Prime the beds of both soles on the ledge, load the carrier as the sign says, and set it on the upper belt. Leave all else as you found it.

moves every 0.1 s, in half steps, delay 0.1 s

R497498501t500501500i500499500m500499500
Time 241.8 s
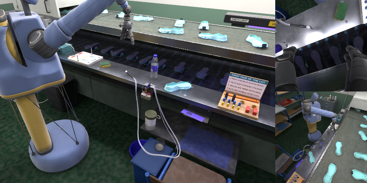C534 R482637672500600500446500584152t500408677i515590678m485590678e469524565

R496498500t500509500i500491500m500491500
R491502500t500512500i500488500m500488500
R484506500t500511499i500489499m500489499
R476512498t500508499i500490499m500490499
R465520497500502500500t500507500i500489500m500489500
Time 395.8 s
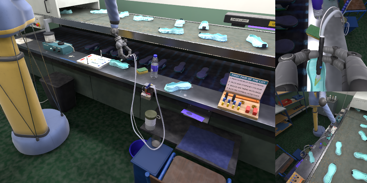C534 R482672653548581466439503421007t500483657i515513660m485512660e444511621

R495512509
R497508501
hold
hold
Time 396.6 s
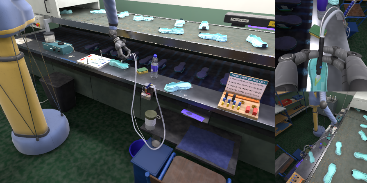C534 R482674656553577463441501419007t500483657i515513660m485512660e444519624

hold
hold
R497496496
hold
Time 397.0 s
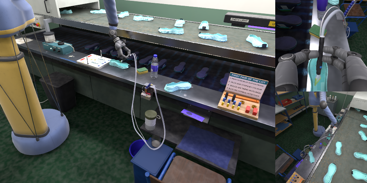C534 R482674656553577463441501419007t500483657i515513660m485512660e444519624

hold
R496496498
hold
R498498499500498500500
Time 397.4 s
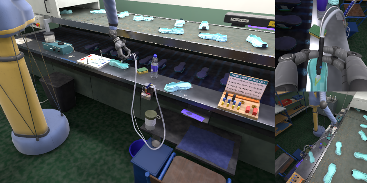C534 R482674656553577463441501419007t500483657i515513660m485512660e444519624

R501508498501496498500
R504520500501496498500i500484490
R506532501503496499500
R506534501504494500500
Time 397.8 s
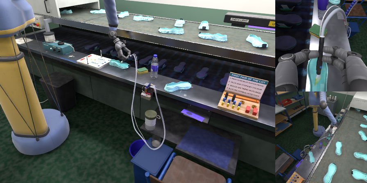C534 R483677656554576464443502418007t500483657i515513660m485512660e444520625

R504528500
R500518500
R485508506
R473500513501498498500
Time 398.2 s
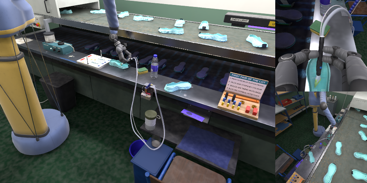C534 R484683656554577467445503417007t500483657i515513660m485512659e443524625

R459496521
R452496526
R450496530
R449496527
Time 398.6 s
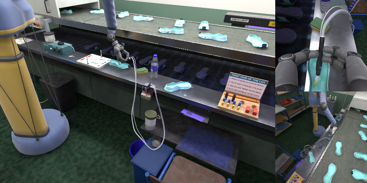C534 R478683660555577468445504416007t500483658i515513660m485512659e443526626

R449496527
R449496527
R455496524
R464496517
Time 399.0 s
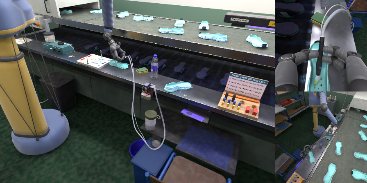C534 R469683666555577468445504416007t500483658i515513660m485512659e443530628

R476498510
hold
R496494500
R499488497i500484489m500486493
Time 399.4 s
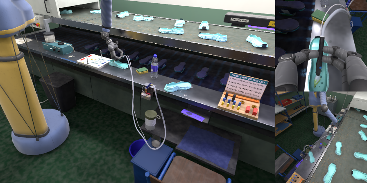C534 R464682668555577468445504416007t500483658i515513660m485512659e442533630

R508488493
R521492486
R542498473
R559502462
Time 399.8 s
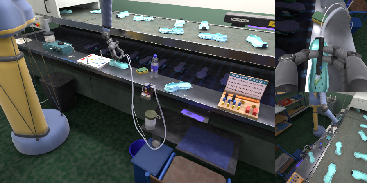C534 R466681667555577468445504416007t500483658i515513659m485512659e443531629

R567502457
R566500458
R549500468500500500500
R531498480
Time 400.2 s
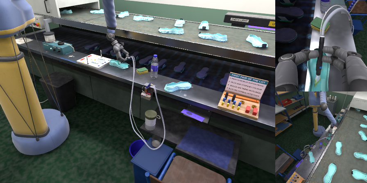C534 R480682659555577467445503416007t500483658i515513659m485512659e443525626

R512504491
R503506495
R496506498
hold
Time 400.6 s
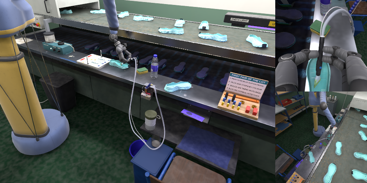C534 R484684656554577467445503417007t500483658i515513660m485512659e443524625

hold
hold
hold
R485496506
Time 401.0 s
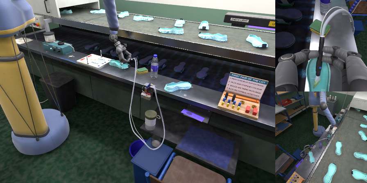C534 R484684656554578467445503417007t500483658i515513659m485512659e443524625

R473494513
R460494519
R453494524
R451494528
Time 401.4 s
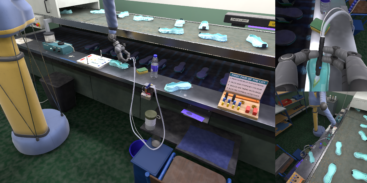C534 R480683658554578468445503417007t500483658i515513659m485512659e443525626

R450494530
R450494530
R451494528
R456496522i500483488m500487494
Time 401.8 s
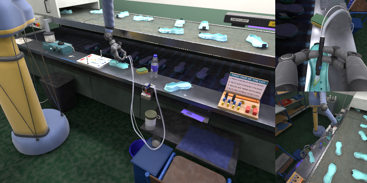C534 R471683664554577468445504417007t500483658i515513659m485512659e443529628

R466496516
R478496511
hold
R495494502
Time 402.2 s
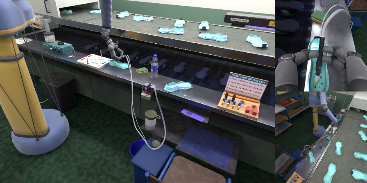C534 R464682668554577467445504417007t500483658i515513659m485512659e442533629

R498492499
R508492493
R521494486
R542498473
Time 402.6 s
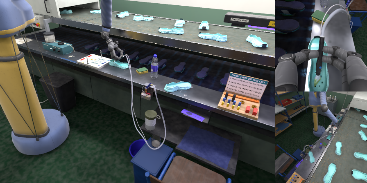C534 R465682668554577467445503417007t500483658i515513659m485512659e442532629

R559500462
R569502456
R566502458
R551500469
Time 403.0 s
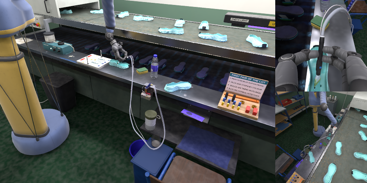C534 R476682661554577467445503417007t500483658i515513659m485512659e443526626

R531498480
R512502491
R499504497
R486502504
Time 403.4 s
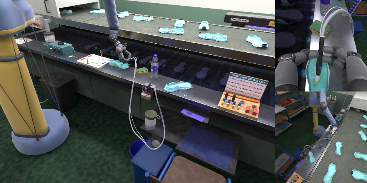C534 R484683656554577467445503417007t500483658i515513659m485512659e443523625

R474498511
R462496520
R453496527
R450496530
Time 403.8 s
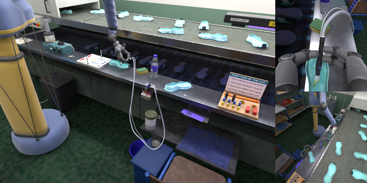C534 R480683658554577468445504417007t500483658i515513659m485512659e443525626

R449494527
R449494527
R449494527
R456496522
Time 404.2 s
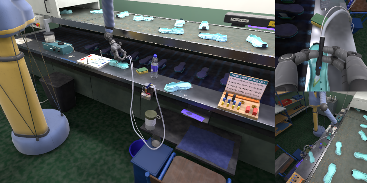C534 R471683664554578468445504417007t500483658i515513659m485512659e443529627

R466496516
R479498509
R489498503
R495494502
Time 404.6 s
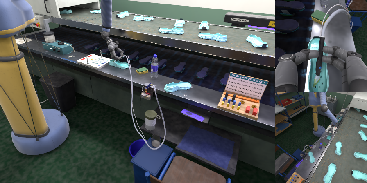C534 R464682668554577467445504417007t500483658i515513659m485512659e442533629

R496492498m500488495
R506492494
R521494486
R542498473
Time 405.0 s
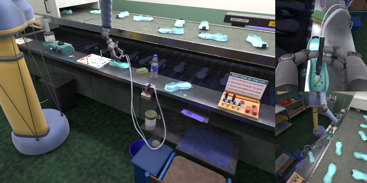C534 R465682668554577467445503417007t500483658i515513659m485512659e442532629

R559502462
R569502456
R566500458
R549500468
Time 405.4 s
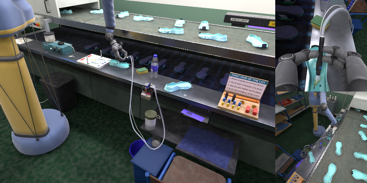C534 R476682661554577467445503417007t500483658i515513659m485512659e443527626

R533498481
R514502492
R499504497
R485502503
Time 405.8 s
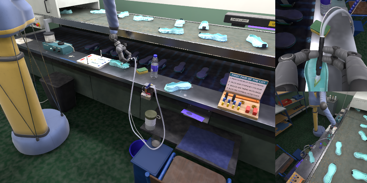C534 R484683657554577467445503417007t500483658i515513659m485512659e443523625

R474498511
R462496520
R452496526
R448496529
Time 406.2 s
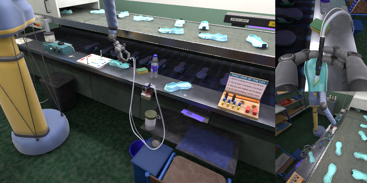C534 R480683658554577468445504417007t500483658i515513659m485512659e443525625

R450494530
R451494528
R450496525e496532520
R456496522
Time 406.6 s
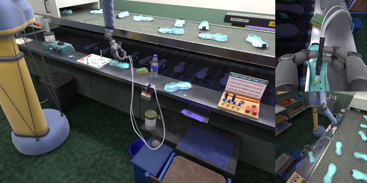C534 R471682664554578468445504417007t500483658i515513659m485512659e443529627

R464496519
R476496510
hold
R495494502
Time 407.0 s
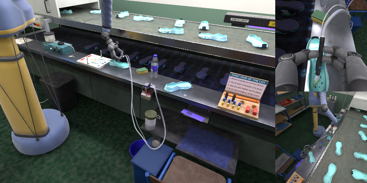C534 R464682668554577468445504417007t500483658i515513659m485512659e442532630

R496492500
hold
hold
hold
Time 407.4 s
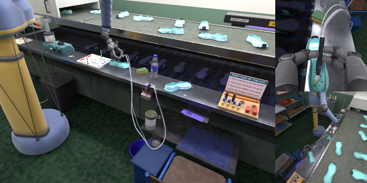C534 R464682668554577467445503417007t500483658i515513659m485512659e442532630

R505494496
R516492491500498504500
R535500482501496510500
R552506476501494514500
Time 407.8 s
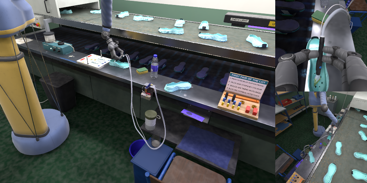C534 R465681667553578468445503416007t500483658i515513659m485512659e443530629

R561510472502492517500
R561508472504492518500
R549508477505492516500
R539504482504494514500
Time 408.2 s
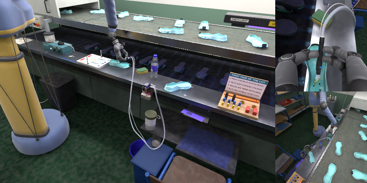C534 R477684662545584470449497414007t500483658i515513659m485512660e444521625

R523504487
R511504492501498503500
hold
R499498497
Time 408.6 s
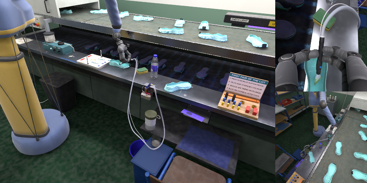C534 R483686660541587473451495413007t500483658i515512659m485512660e444518624

hold
hold
hold
R500500504500492504500
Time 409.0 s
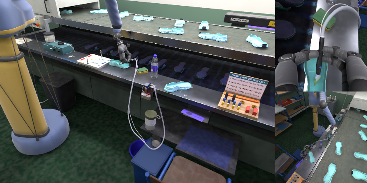C534 R483686660540587473452495413007t500483658i515512659m485512660e444518623

R502502513500486509500
R502504513501486507500
R497506510502490505500
R484502509
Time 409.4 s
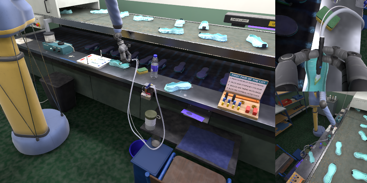C534 R484687662538589476458493410007t500483658i515512659m485512660e444518623

R471498512
R456494517
R447494519
R443494521
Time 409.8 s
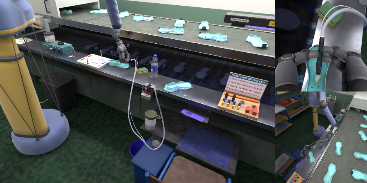C534 R479688664537590477460493409007t500483658i515512659m485512660e444518624

R444494520
R451494519
R461496513
R476496507
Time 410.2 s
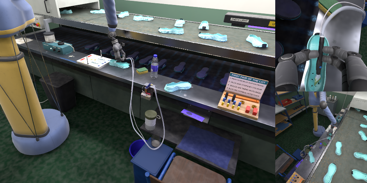C534 R469687669537590477460494409007t500483658i515512659m485512660e444520624

hold
R497494501
R501492498
R514492492
